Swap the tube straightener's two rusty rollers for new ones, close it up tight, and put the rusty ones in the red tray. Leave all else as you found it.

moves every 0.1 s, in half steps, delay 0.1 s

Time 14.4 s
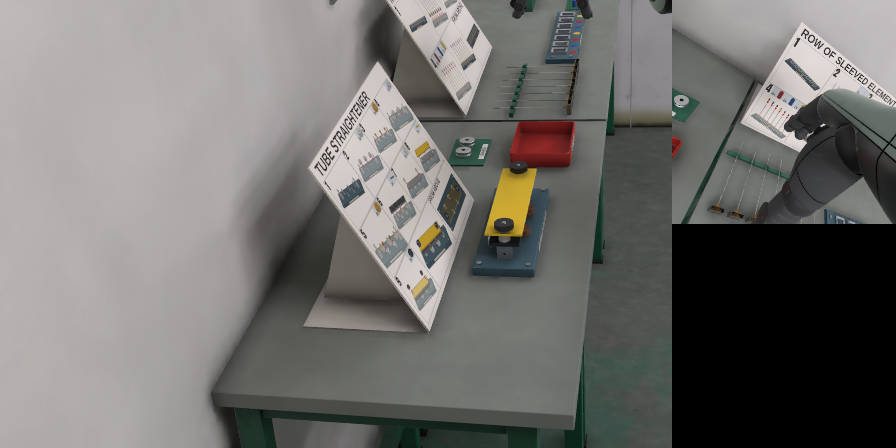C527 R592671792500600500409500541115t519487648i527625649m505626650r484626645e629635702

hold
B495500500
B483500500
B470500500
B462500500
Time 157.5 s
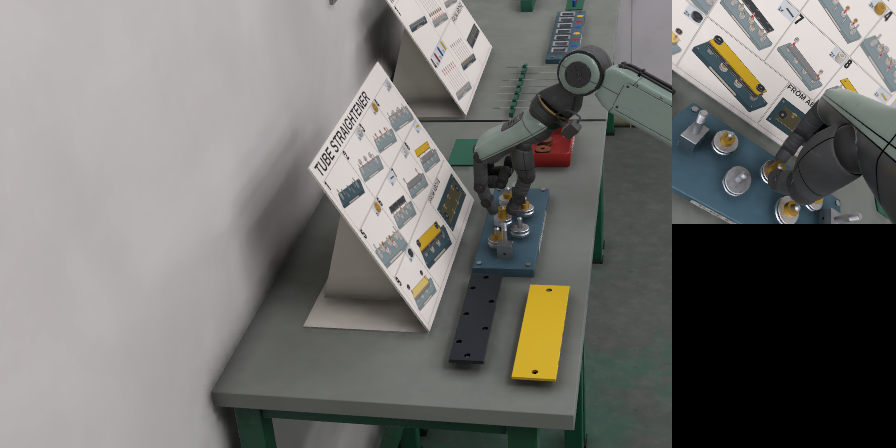C527 R549710665495600501403495525002t520541648i521571650m508553585r486548576e651681618

R500484500m500500496r500500497
R500468500m500500496r500501497
R500462500m500500496r500501497
R501464497
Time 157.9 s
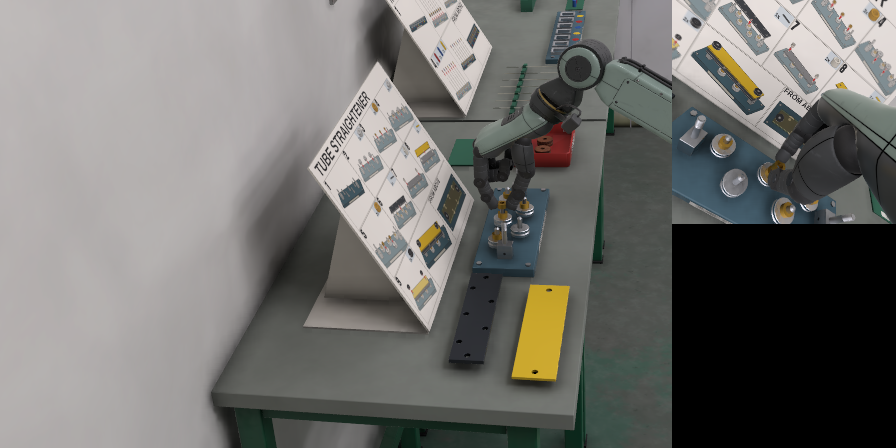C527 R549706665495600501403495525002t520541648i521571650m508553580r486549572e649681619

R510482479t500507498m500500497r500501497
R521504456
R526514449m500501498r500501498
R523514457
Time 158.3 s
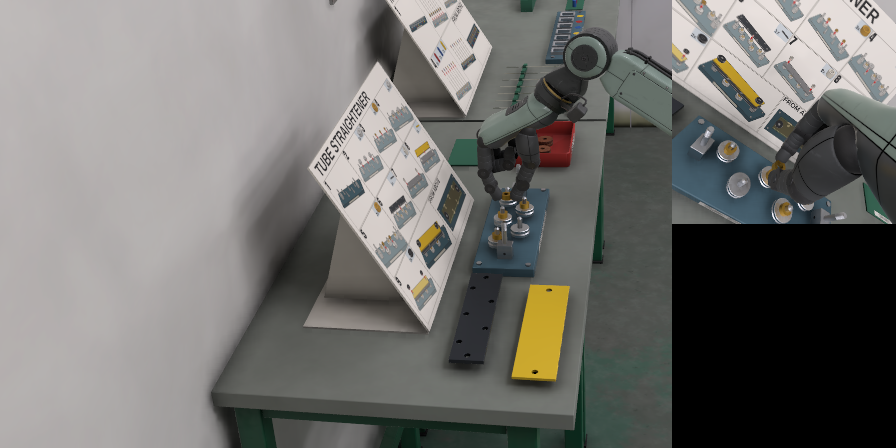C527 R552704659495600501403495525002t519541648i521571650m508553577r486550569e655681616

R512510474m500501499r500501499
R503506492
hold
hold
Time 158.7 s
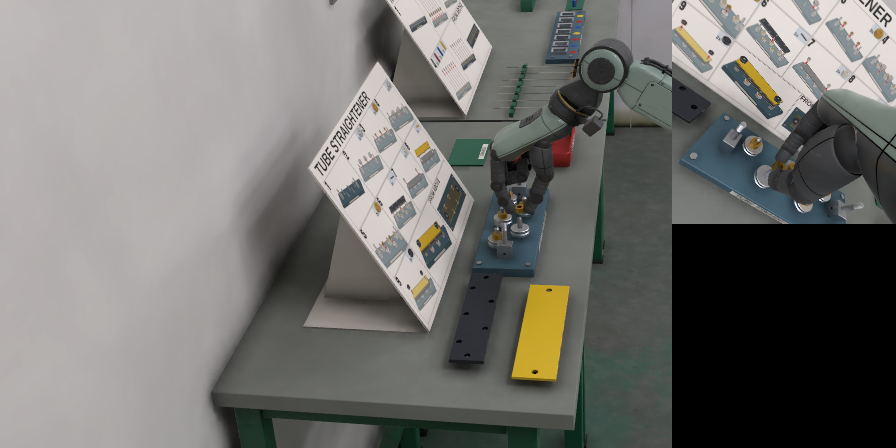C527 R554705654495600501403495525002t519541648i521571650m508554576r486551568e658681614

hold
hold
hold
R497500499
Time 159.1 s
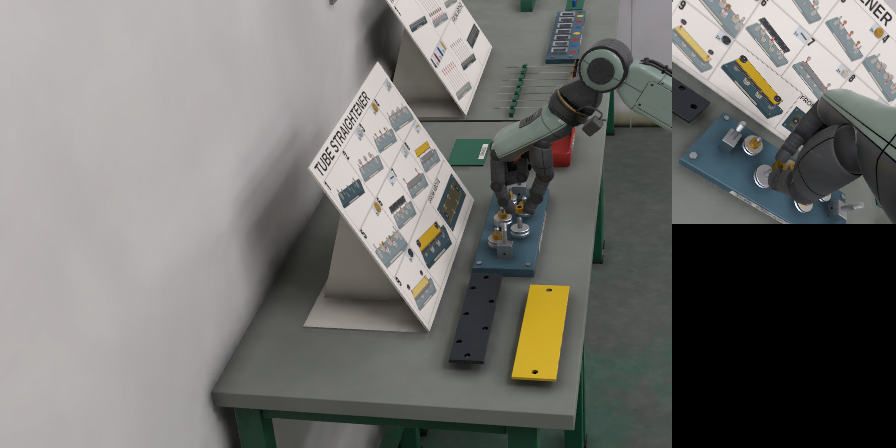C527 R554705654495600501403495525002t519541648i521571650m508554576r486551567e658681614

R497504499
R500508500
R502510499
R500512500
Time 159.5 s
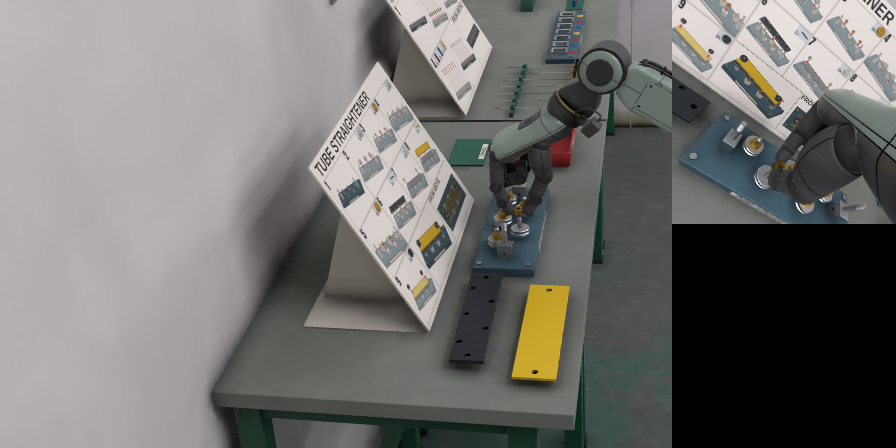C527 R554706654495600501403495525002t519541648i521571650m508554576r486551567e659681614

R500512500
R500512500
R500510500501500502500
R500510500
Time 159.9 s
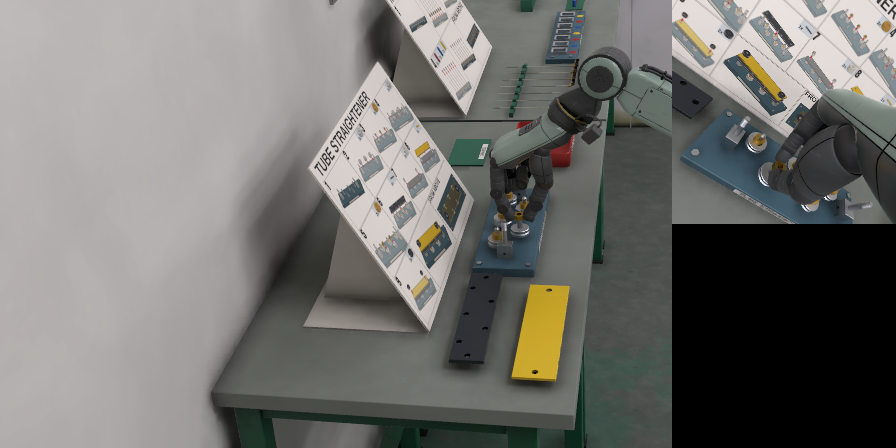C527 R554709654495600501403495525002t519541648i521570650m508554576r486551567e660681613

R500512500
R500512500
R500510500
hold
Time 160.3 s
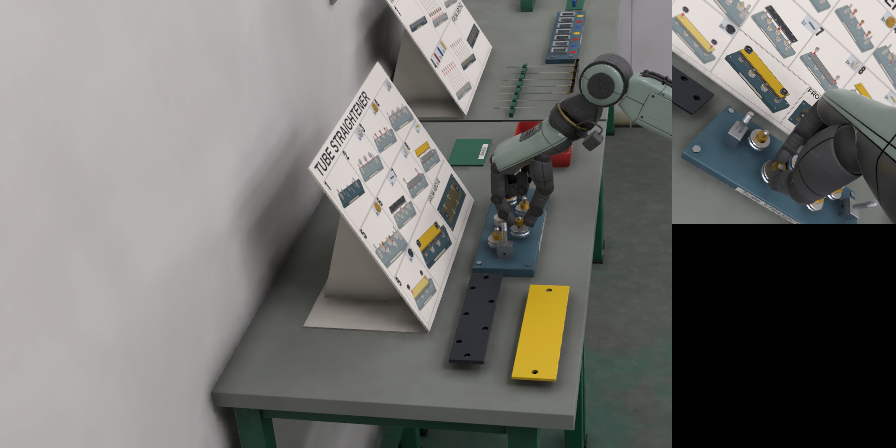C527 R554711654495600501403495525002t519541648i521570650m508554576r486551567e660681613

hold
Rt501505499i501495499
Rt500502500i500498500
Rt500499500i500501500
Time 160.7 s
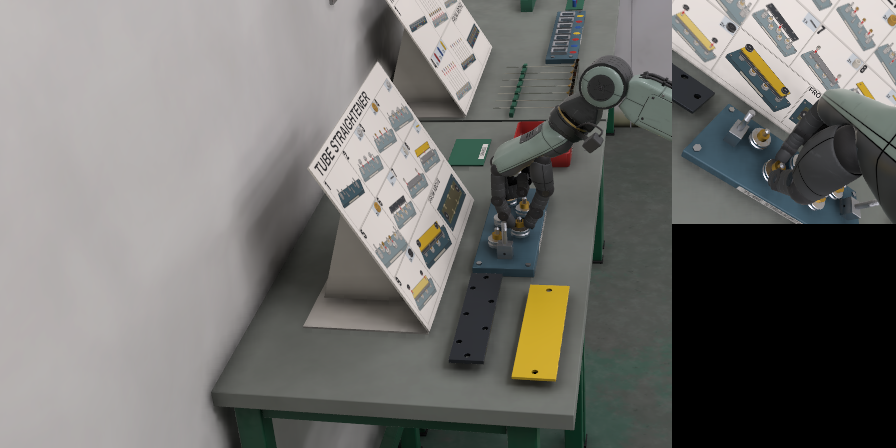C527 R554712654495600501403495525003t519541648i521571650m508554576r486551567e661681613

hold
Rt500499500
Rt500499500i500501500
Rt500497500i499503500
